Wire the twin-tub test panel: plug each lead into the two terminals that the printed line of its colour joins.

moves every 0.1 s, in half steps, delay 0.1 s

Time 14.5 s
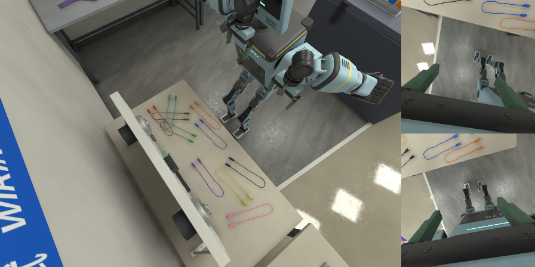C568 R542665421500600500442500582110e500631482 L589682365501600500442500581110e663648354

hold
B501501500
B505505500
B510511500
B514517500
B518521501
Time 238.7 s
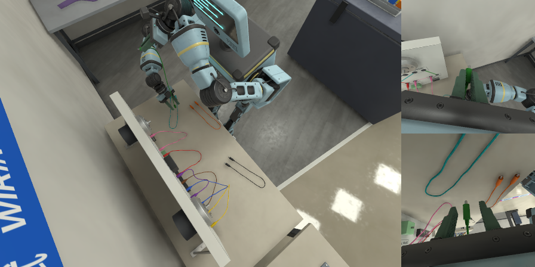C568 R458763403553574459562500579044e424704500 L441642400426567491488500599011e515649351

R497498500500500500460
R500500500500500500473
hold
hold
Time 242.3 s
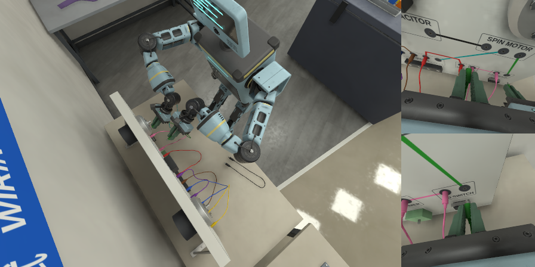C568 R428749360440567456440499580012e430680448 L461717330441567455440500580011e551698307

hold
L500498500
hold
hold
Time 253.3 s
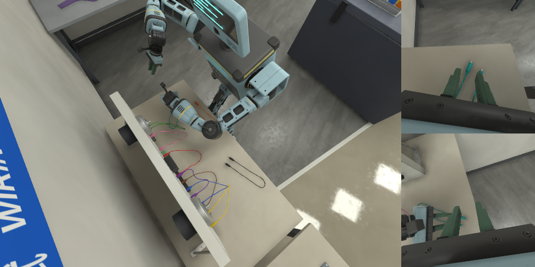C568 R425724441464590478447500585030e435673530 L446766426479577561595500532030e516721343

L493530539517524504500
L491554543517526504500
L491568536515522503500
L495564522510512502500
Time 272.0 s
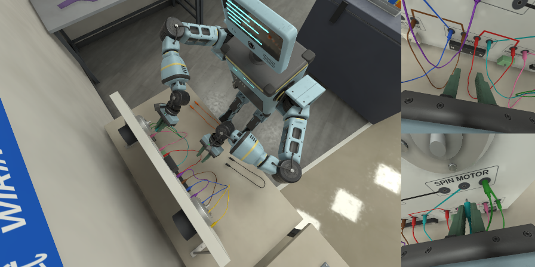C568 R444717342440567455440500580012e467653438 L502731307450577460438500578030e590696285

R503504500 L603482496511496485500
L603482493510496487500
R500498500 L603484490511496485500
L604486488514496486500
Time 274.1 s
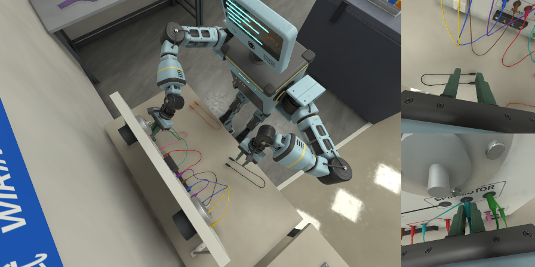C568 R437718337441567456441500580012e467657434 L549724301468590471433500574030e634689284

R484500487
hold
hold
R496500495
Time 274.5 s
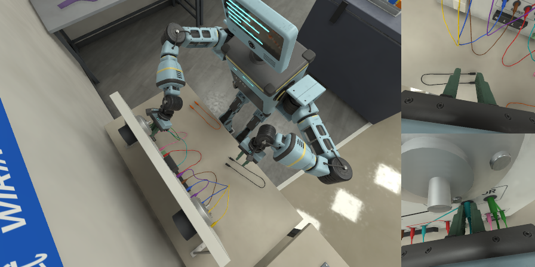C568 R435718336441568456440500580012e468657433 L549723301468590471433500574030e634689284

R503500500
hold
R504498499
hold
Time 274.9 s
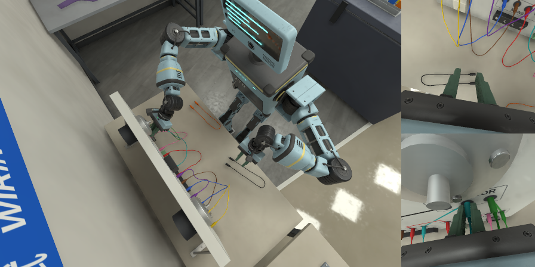C568 R435718336440567456440500580012e468656433 L548724300469591471433500574030e634689284

hold
R504498499500498500518
hold
hold
hold
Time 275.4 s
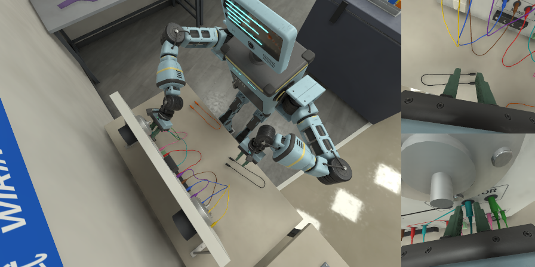C568 R436718336441567455440500580029e468656433 L549724300468591471433500574030e634689284

R501498504
R515484519 L500498500
R532470536 L500496500500502500500
R544466557503502497500e502460547 L496500498498512501500
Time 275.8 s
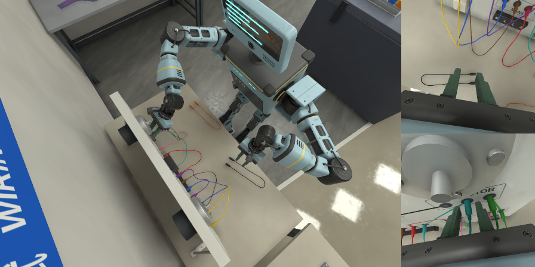C568 R437716337441567455440500580030e467655435 L549724300469591472433500574030e634689284

R545470571505502493500e503458557 L492506494498524504500
R541480578506502492500e498468564 L489514493497532505500
R533492579506504492500 L489518496497536505500
R528502578507504489500e485504564 L489522499497536505500
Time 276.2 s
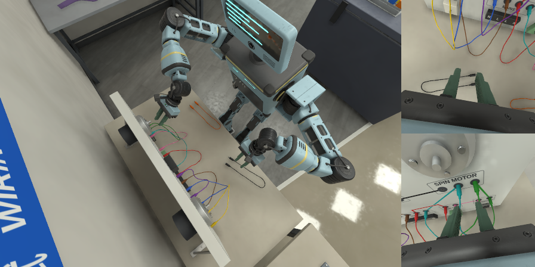C568 R447709352443570457441500580030e468647447 L547725299462589476446500584030e638689285

R524506576507502489500e482516564 L492522499496536508500
R520508574508502491500 L491524502496536508500
R518510573508502491500 L494526502498536507500
R517514571508502491500 L495528504499536506500
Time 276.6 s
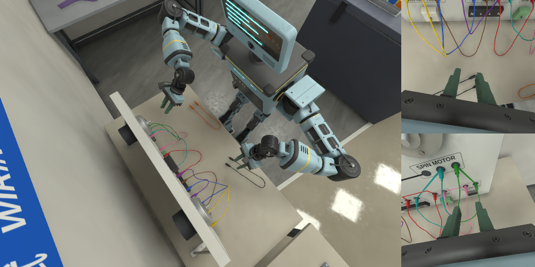C568 R453710368447576462442500582030e465648461 L545730299452587485471500596030e645690287

R514516571507502489500e493520558 L495530504501536507500
R513516570507504489500e488532559 L498532507499536508500
R511518571508504491500e494526559 L499534508499534508500
R510520569506502492500 L500534510501536507500
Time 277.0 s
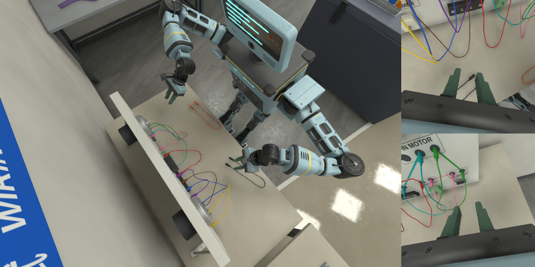C568 R456713384452581467444500583030e463652475 L544737300445584499498500600030e650691290

R509518568505502491500 L503536510501536507500
R509520568507502489500e501538561 L506540511501536507500
R506522567508502491500e501544561 L509544511501536507500
R503522567508502491500 L510546512502536506500
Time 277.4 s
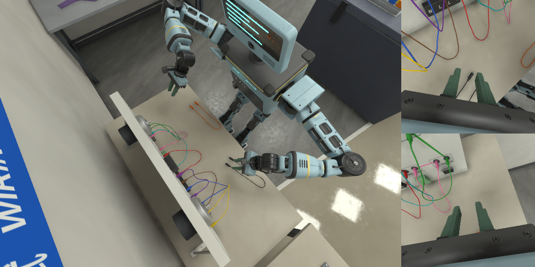C568 R459717399457586471445501583030e463659489 L545745303443581515525500597030e653692291

R502520566506504492500 L513550513502536506500
R499520562505504491500 L515558511502534506500
R497518557504502492500 L513562510502528506500
R494512543 L507558505501516504500
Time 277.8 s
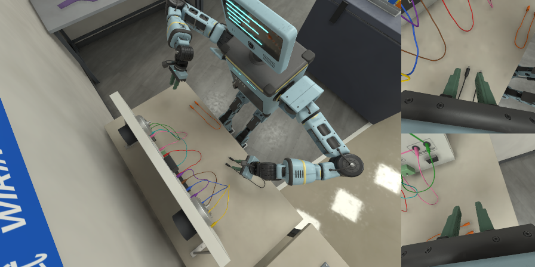C568 R459722414463590476447500585030e466667503 L548756305445577532550500587030e652694291

R493506526502500499500 L503546500
R495502512 L502526499
hold
L500500500
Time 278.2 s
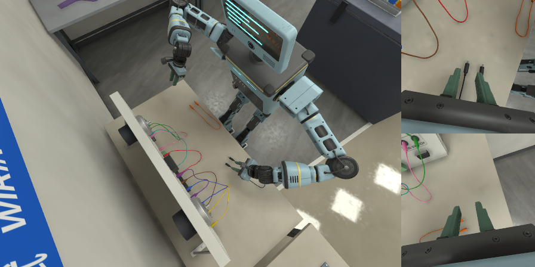C568 R458724421464591477447501585030e469672510 L549766306446576536556500583030e650697290

hold
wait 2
R499500498
L497498500
hold
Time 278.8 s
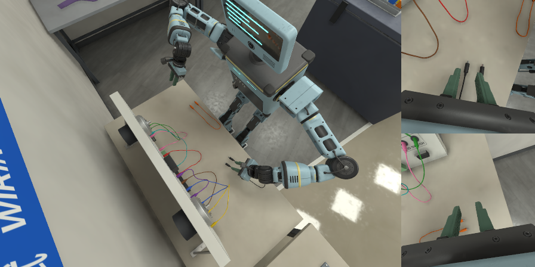C568 R458724421464591477447500585030e469672510 L549766306446576536556500583030e650697290

hold
R500498500
hold
L491510508503502503500
L474528519509502511500e477514491
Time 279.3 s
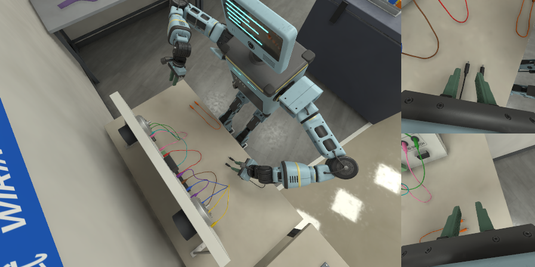C568 R458723420464591477447501585030e469672509 L548766306446576536556500583030e650697290

L467550522511502517500
L471566516509502514500
L483568511506502508500
R500500500 L491552505
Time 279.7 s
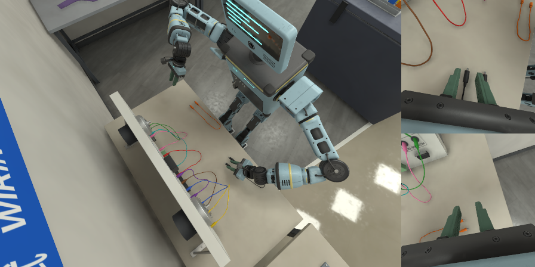C568 R458724420464591477447501585030e469672509 L543776310441569542557500582030e644703288

L498530501
L500512500
hold
hold
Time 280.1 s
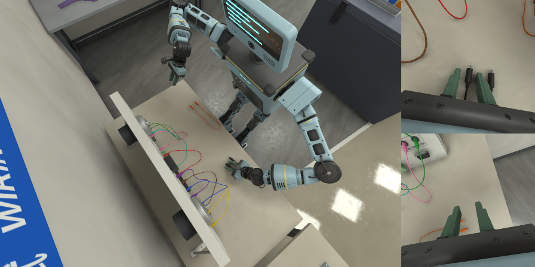C568 R458723421464591477447501585030e469672509 L541783311439567543558500582030e641707288

L501506502500500500470
hold
hold
hold
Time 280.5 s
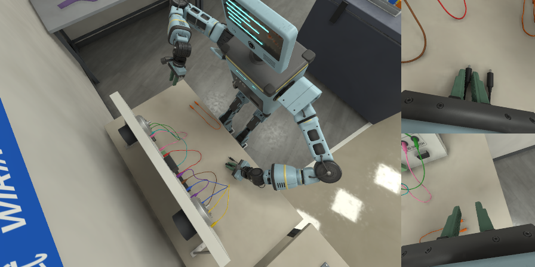C568 R458724421464591477447501585030e469672509 L542783311439566543558500582012e641707288

L499506498
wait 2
R500498497500500500504 L499476498
R501498494500500500507 L499444498
R505496491 L500414503
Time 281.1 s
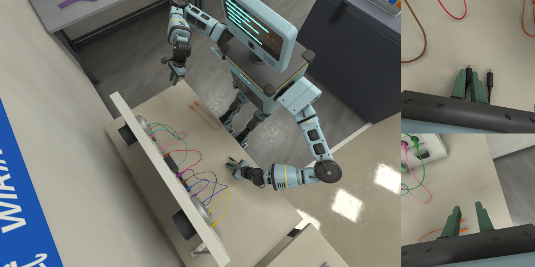C568 R458724420464591477447501585032e469672509 L542781311439567543558500582011e642706288

R511498488500500500504 L499398506
R515502480 L498392507
R518506472500500500503 L499392508
R522508467e486472455 L498394510
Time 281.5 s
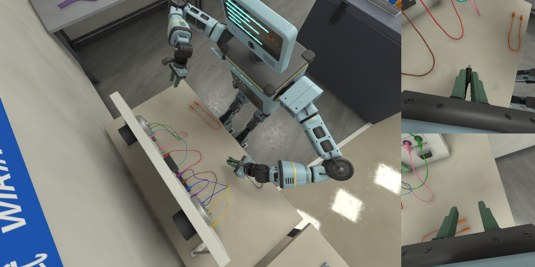C568 R460723417464591477447501585041e467669506 L541760311439567543557500582011e647698289

R526510463 L496394511
R531512456 L496394511
R535516451500500500500 L497396513
R537518447 L495396512500494500500
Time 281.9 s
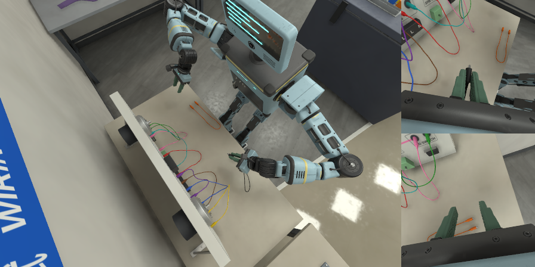C568 R466725409464591477447500585044e463664494 L541736314439567543557500582011e651692290

R538520443 L493394511500486500500
R541522443502504496500e491482404 L493396511500480500500
R544524443505512491500e497482399 L493400511500474500500e492478496
R542522447509518485500e501492403 L492404509500470500500e488476495
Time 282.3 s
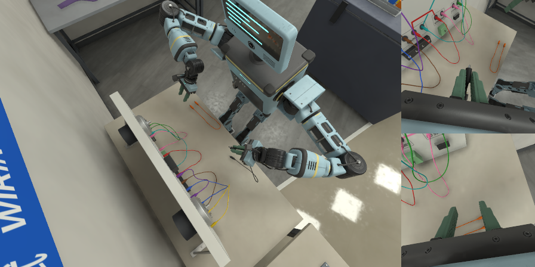C568 R474730397465591479448500586044e460660474 L539713316436567536549500587011e650689290

R542522453511524478500e503502412 L494404508501468502500
R538520458509526477500e504508427 L494408508501466502500
R537520460508526475500e505514437 L492410506500466500500
R538520461508526475500 L494410505502466499500
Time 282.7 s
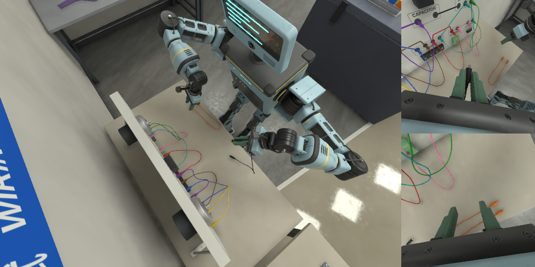C568 R483734386476597491464500593044e460659455 L538692318428567520527500596011e646683288

R535518461505526475500 L495408504500466500500
R535518464505526475500 L497408503500466500500
R535516464503526475500 L497406503501468502500
R535516464503526475500 L497406503500476500500
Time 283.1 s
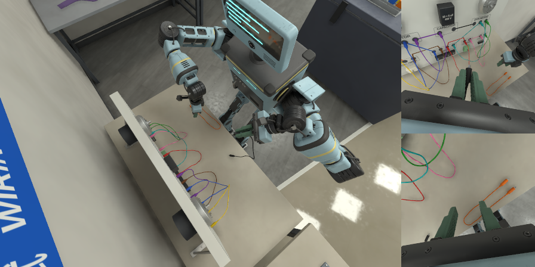C568 R491739377494600499483500599044e461664444 L537671319426567501501500600011e634674285

R533516465500526474500 L497410503500484500500
R533516465500526474500e501526479 L497422503500492500500
R533516465500526474500e500526482 L495434504
R534514462497526474500e499530486 L491448508
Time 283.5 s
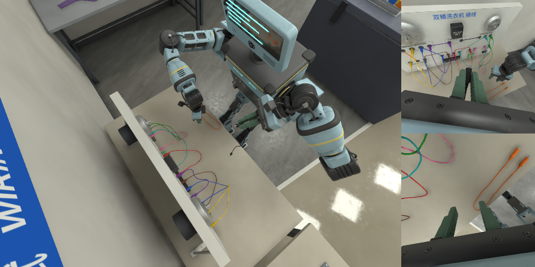C568 R499742369513599500504500600044e461670438 L536652319426567491488500599011e623663286

R532512463495526475500 L486460511
R531514465495526475500 L485474513
R529512463494526477500 L485484513
R532514463491526476500 L486494511
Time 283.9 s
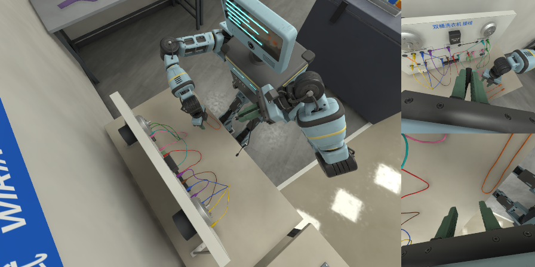C568 R506745361531595493524500597044e461677435 L534643321426567491488500599011e616657287

R532514463489526478500 L486498511
R529514466491524479500 L485500513
R526512466491524479500 L485500513
R526512466489522480500 L485500513e488490505
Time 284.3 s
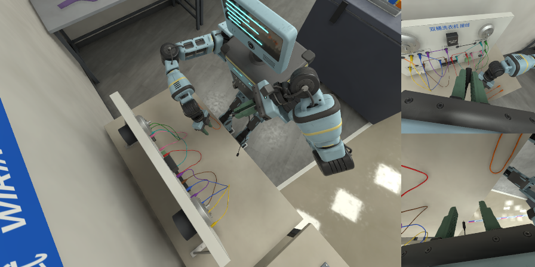C568 R513748353544587479542500591044e460685434 L530642324426567491488500599011e613655288

R526512468488522482500 L485500513e491490505
R526512471489520483500e502520499 L487500513
R522512474491516486500 L489500512
R521510475494512492500 L489500509
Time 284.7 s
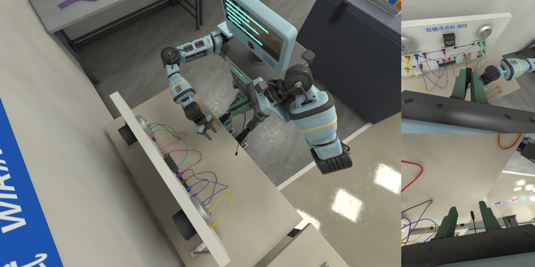C568 R518751346551578465557500582044e460691434 L527642327426567491488500599011e610653289

R521514478496508495500 L491502505
R518512480
R516512485499500498500
R512508490
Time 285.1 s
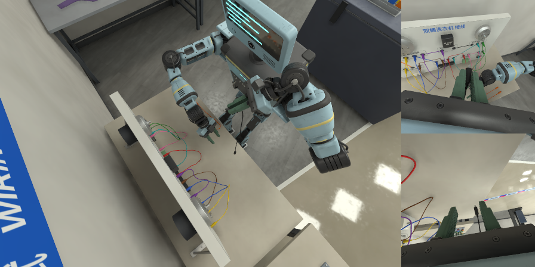C568 R522754341552575459562500579044e462694431 L525642328426567491488500599011e608652290

R506504495
R503502497
hold
hold
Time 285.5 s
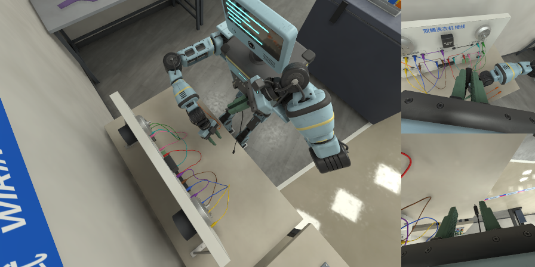C568 R524755339553574459561500579044e463695429 L525642328426567491488500599011e608652290

hold
hold
hold
hold
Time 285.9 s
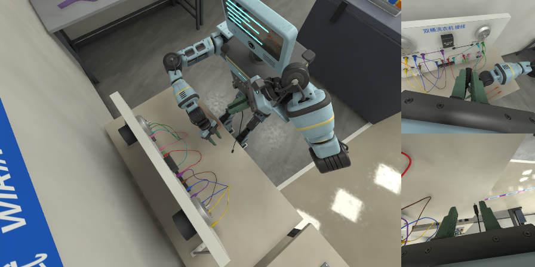C568 R524755339553574459561500579044e463695429 L525642328426567491488500599011e608652290

hold
hold
hold
hold
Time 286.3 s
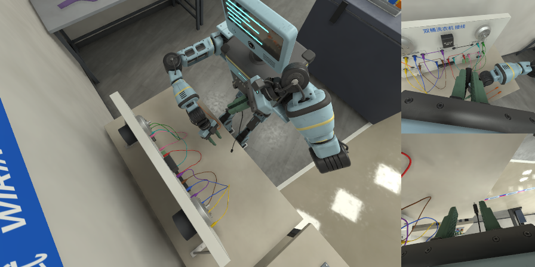C568 R524755339553574459561500579044e463695429 L525642328426567491488500599011e608652290

hold
hold
hold
hold
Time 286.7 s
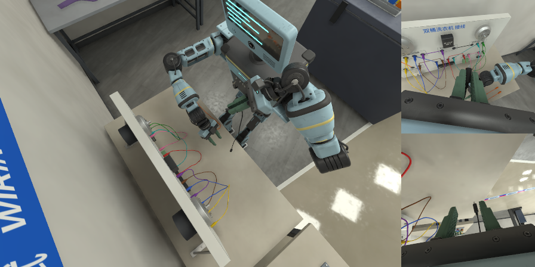C568 R524755339553574459561500579044e463695429 L525642328426567491488500599011e608652290

hold
hold
hold
hold
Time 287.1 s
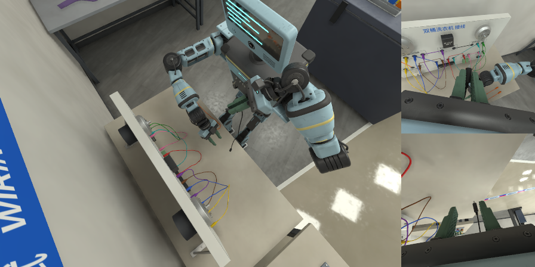C568 R524755339553574459561500579044e463695429 L525642328426567491488500599011e608652290

hold
hold
hold
hold
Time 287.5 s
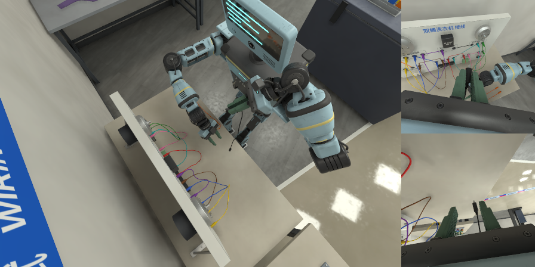C568 R524755339553574459561500579044e463695429 L525642328426567491488500599011e608652290

hold
hold
hold
hold
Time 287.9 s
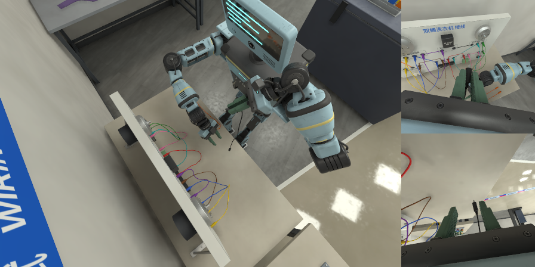C568 R524755339553574459561500579044e463695429 L525642328426567491488500599011e608652290

hold
hold
hold
hold
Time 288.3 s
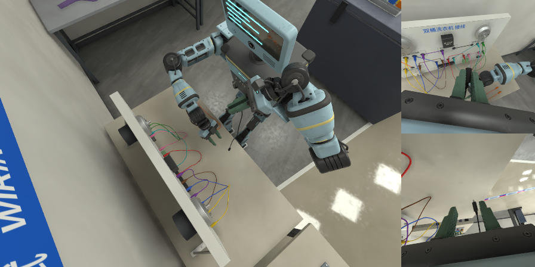C568 R524755339553574459561500579044e463695429 L525642328426567491488500599011e608652290

hold
hold
hold
hold
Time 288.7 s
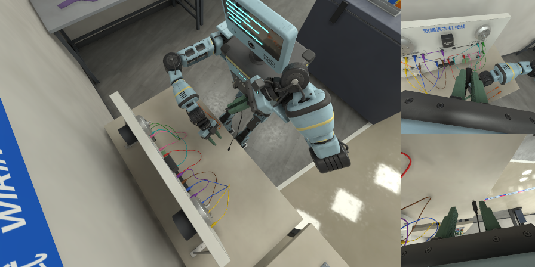C568 R524755339553574459561500579044e463695429 L525642328426567491488500599011e608652290

R522522489
R546540478
R567542468
R569532464e540506439
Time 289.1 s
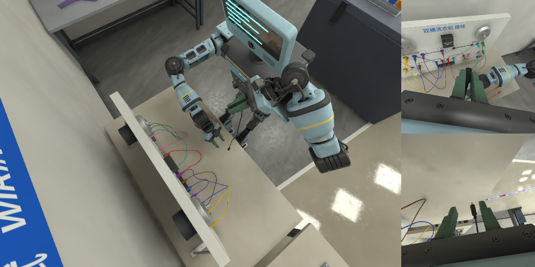C568 R531760336553574459561500579044e465697424 L525642328426567491488500599011e608652290

R557522469
R536510478
R517502489
R505500496
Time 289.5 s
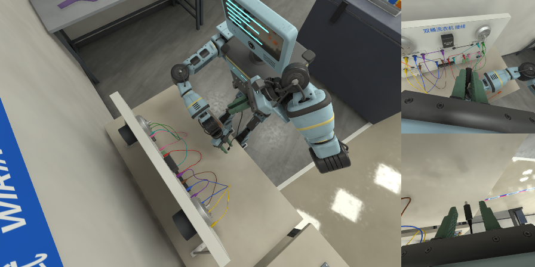C568 R542764330553574459561500579044e473699413 L525642328426567491488500599011e608652290

hold
hold
R497496503
R495494504500500500460
R494494502500500500460
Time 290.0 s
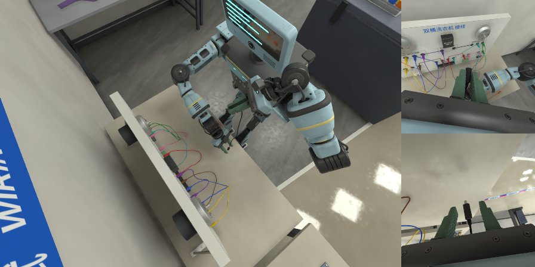C568 R542764330553574459561500579043e473699413 L525642328426567491488500599011e608652290

R498498501500500500463
hold
hold
hold
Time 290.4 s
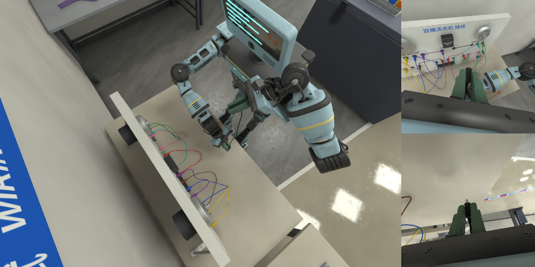C568 R541763330553574459561500579012e473698414 L525642328426567491488500599011e608652290

hold
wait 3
R489474509 L503524487
R477446522 L501552473
R462424529 L488570466
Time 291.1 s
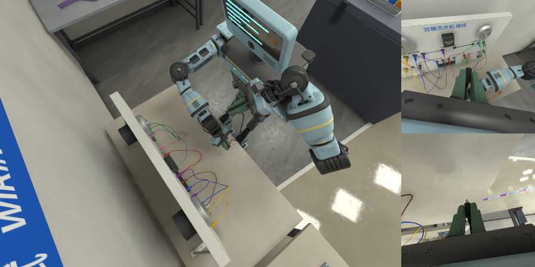C568 R540759331553574458562500579012e472697415 L526645326426567491488500599011e609654289

R453416534e464450550 L471580464
R441414535 L458586467
R434416536 L452586472e498540488
R430420537501498502500 L445586478
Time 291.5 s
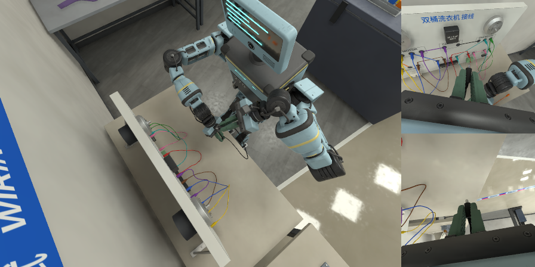C568 R529741339553574458562500579012e464687426 L519663319426567491488500599011e612665285

R429428540504496505500 L442586483500498500500
R437444549511484514500 L446576485500494500500
R444460561519472526500e499448524 L454566488500490500500
R450468565521468535500 L461558490501486502500
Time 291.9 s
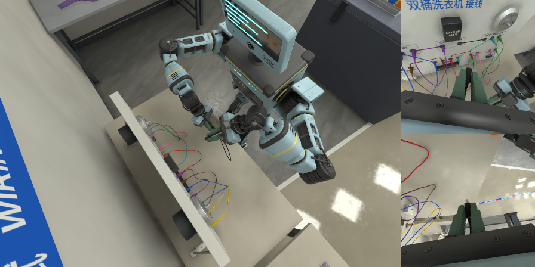C568 R514727349550580467555500584012e459680438 L507681315427567489485500599011e608672283

R450476559520466538500 L467550494501486502500
R445486553519464539500 L469546494500486500500
R440486547515464540500 L468540495500486500500
R438488538511466542500 L471538496500486500500
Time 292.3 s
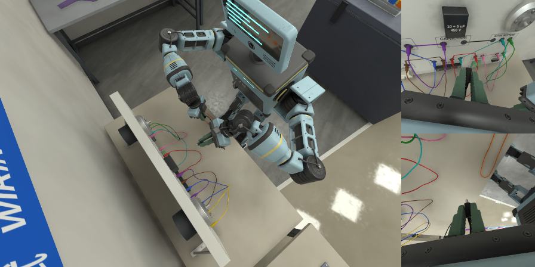C568 R502722362530595490531500595012e460669440 L499692314428567481475500597011e601676283

R437490531510466544500e516454497 L473536496500486500500
R435490522507464543500 L475536497500486500500
R432490512504464543500 L476534496500486500500
R433494503500466541500 L475534497500486500500
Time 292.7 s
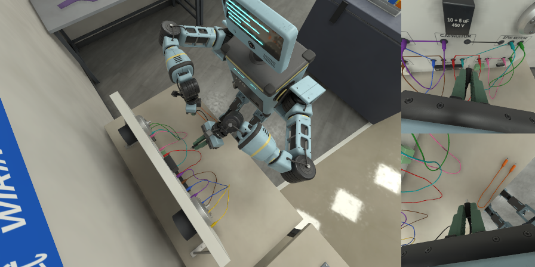C568 R488719368500600500505500600012e463660441 L493701313431567474464500593011e594679284

R435492494496466542500 L475530497498486501500
R436494485494466543500 L476530496500486500500
R438494475493466542500 L475528495500486500500e469504510
R444496466489466540500e504488505 L475528495500486500500
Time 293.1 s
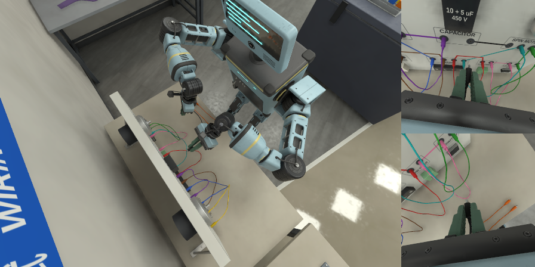C568 R474718366468595493478500598012e464656441 L488707312434567467455500589011e587682286

R447496461485464538500e502492506 L474526493500486500500
R451494452482464538500e500500503 L471526493500486500500
R454496444481466536500e497506500 L468524493500486500500
R452498438480470532500 L462522485500488500500
